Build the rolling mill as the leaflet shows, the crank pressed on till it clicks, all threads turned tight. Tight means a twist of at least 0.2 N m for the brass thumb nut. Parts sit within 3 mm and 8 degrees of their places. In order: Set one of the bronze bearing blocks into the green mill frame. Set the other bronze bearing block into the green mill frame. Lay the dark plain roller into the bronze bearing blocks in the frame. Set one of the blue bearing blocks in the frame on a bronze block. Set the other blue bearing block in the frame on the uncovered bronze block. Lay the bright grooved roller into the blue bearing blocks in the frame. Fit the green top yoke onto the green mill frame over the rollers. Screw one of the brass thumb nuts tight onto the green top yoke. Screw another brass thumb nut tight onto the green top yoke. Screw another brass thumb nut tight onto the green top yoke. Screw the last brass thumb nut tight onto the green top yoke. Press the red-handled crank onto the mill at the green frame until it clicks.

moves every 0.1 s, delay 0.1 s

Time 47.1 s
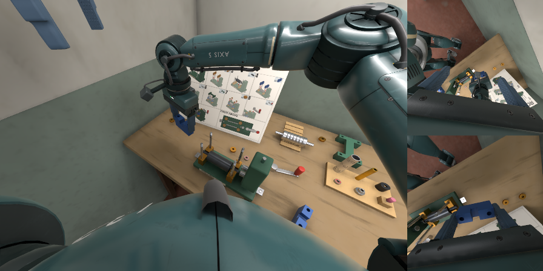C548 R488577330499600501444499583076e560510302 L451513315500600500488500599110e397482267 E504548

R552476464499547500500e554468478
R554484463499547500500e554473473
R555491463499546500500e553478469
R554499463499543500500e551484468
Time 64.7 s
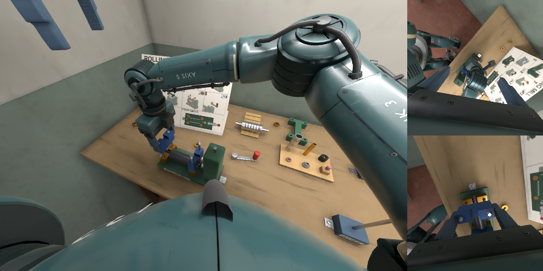C548 R467593321500600500540500592076e538520303 L451514315500600500488500599110e398482267 E504548

R500522500
R500514500
R500506500
hold
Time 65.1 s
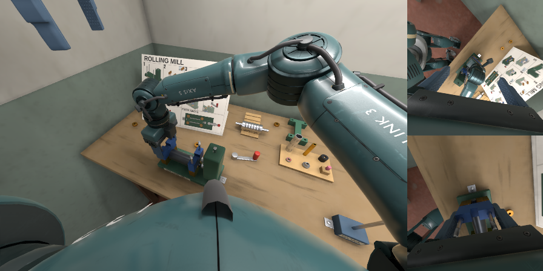C548 R467600322500600500540500592076e537523304 L451514315500600500488500599110e397482267 E504548

hold
hold
R500499500
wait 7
R500500500500500500514
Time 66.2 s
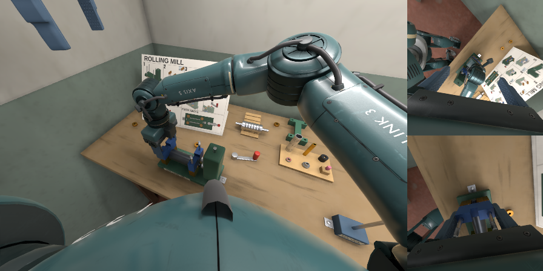C548 R467600322500600500540500592076e537523303 L451514315500600500488500599110e398482267 E504548

hold
hold
hold
hold
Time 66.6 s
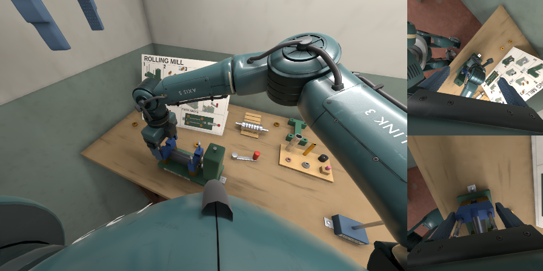C548 R467600322500600500540500592090e537523303 L451514315500600500488500599110e398482267 E504548

hold
R500497500
R500485500
R501471500
R501462499
R505462501501500500472
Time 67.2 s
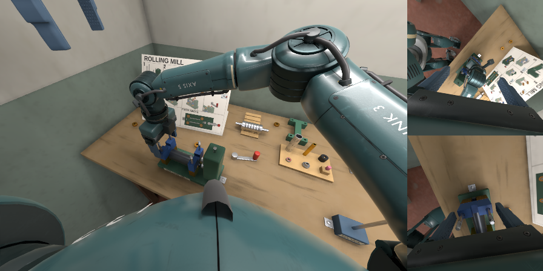C548 R468591322500600500540500592090e538518303 L451514315500600500488500599110e398482267 E504548

R519471509501499501500
R536482517501499503500
R551493524501499504500
R558499527502499504500
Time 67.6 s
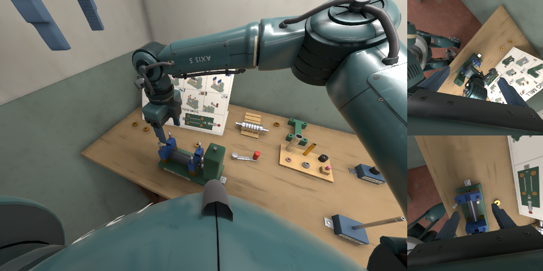C548 R478581326497600502539499592064e553513304 L451514315500600500488500599110e398482267 E504548

R561504528502499505500
R562507528502499505500
R562510528502498505500e554509491
R561511527502498505500
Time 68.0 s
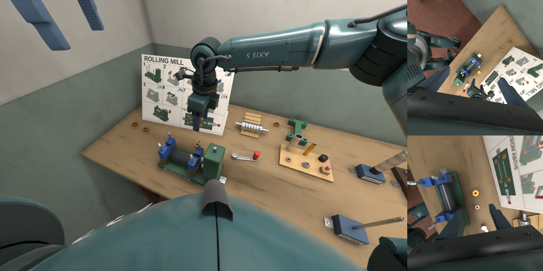C548 R504582338490599505538500593062e578516302 L451514315500600500488500599110e397482267 E504548

R561513527502499505500
R560514527502499505500
R560517527502499505500
R559518527502499505500
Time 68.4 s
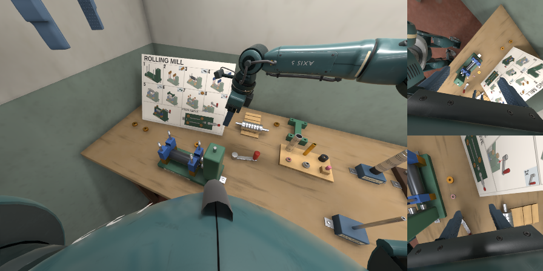C548 R529588350481598507535500594062e596523296 L451513315500600500488500599110e398482267 E504548

R557521526502499504500
R552524524502499504500
R538525517e509515495
R523521510
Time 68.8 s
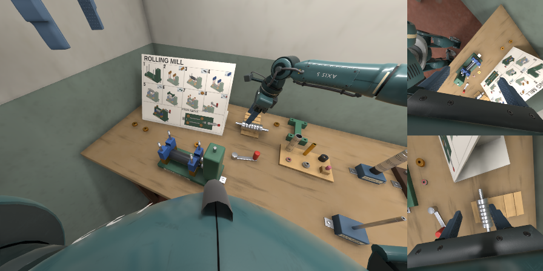C548 R552597360475596509534500594062e604532292 L451513315500600500488500599110e397482267 E504548

R509511504
hold
R500500500
hold
